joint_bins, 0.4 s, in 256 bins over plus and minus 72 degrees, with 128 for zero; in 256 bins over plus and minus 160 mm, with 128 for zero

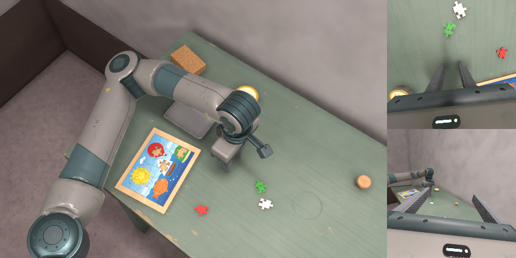R joints 74 31 -22 85 -61 75 -34, 659 -112 322, 6 100 -7, 100 -6 4, 128. L joints 85 72 -63 118 -81 110 2, 473 427 19, 0 0 -100, -71 -71 0, 39. Torso joints 462. Camera 354 32 995, 3 46 -89, 99 -12 -3

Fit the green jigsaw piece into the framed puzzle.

128 128 128 128 128 128 128 255 141 117 113 122 129 124 107 78 128
